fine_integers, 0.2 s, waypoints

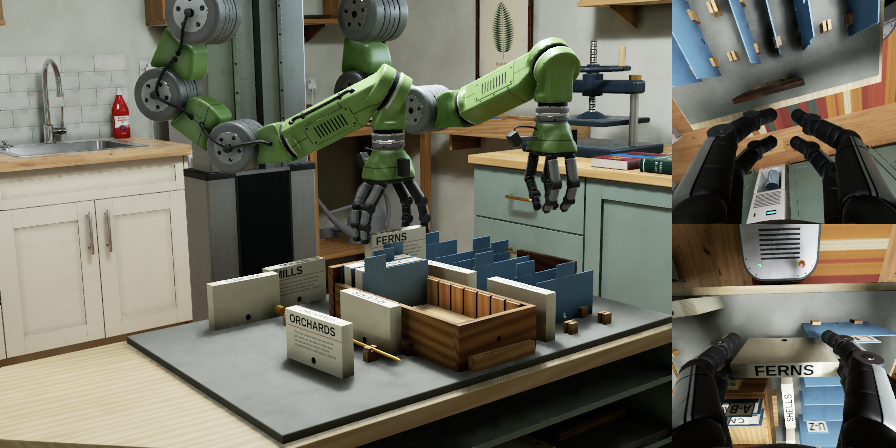R 359 15 129, 0 0 -100, 0 100 0, 93, tips 18 -58 149, 18 51 150, -18 68 147, -18 -68 147. L 514 271 167, 0 -1 -100, -96 29 -1, 15, tips 18 15 146, 18 -16 146, -18 -16 147, -18 16 147. Base. Camera 1606 -970 446, -81 56 -19, 57 82 -3
35934,1534,12888,-77,-31394,23,9309,1842,-5796,14925,1842,5113,15011,-1842,6832,14689,-1842,-6791,14686,51356,27139,16650,18654,-25268,139,1493,1842,1521,14645,1842,-1572,14636,-1842,-1552,14689,-1842,1563,14705,0,0,0

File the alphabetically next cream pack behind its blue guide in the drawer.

35946,1468,12924,-220,-31468,-30,9405,1842,-5805,14921,1842,5125,15025,-1842,5200,15051,-1842,-5331,15042,51363,27073,16663,18704,-25239,140,1554,1842,1572,14723,1842,-1588,14713,-1842,-1564,14685,-1842,1574,14701,-2,948,1
